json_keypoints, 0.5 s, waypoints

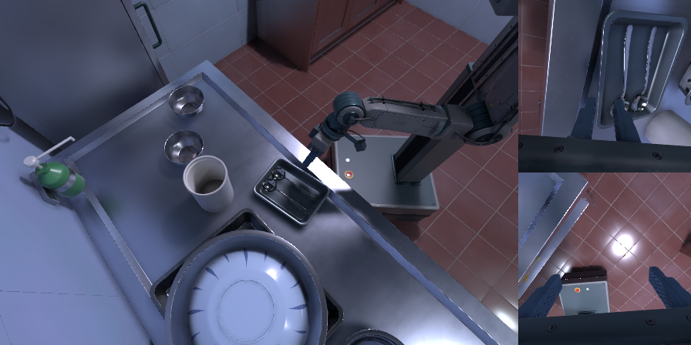R 724 -240 299, 0 0 -100, 0 -100 0, 110. L 474 291 83, 37 25 -89, 50 76 42, 22. Camera 568 701 847, 7 -43 -90, -100 -7 -4
{"right": {"points": [724.3, -239.8, 419.1, 724.1, -174.9, 299.0, 724.1, -304.9, 299.1]}, "left": {"points": [429.4, 260.9, 190.2, 484.3, 306.8, 91.7, 463.2, 275.1, 74.1]}}

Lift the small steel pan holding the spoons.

{"right": {"points": [724.5, -239.3, 419.0, 724.4, -174.5, 298.9, 724.4, -304.5, 299.0]}, "left": {"points": [439.2, 278.6, 127.1, 491.1, 319.6, 26.5, 481.3, 304.7, 17.4]}}
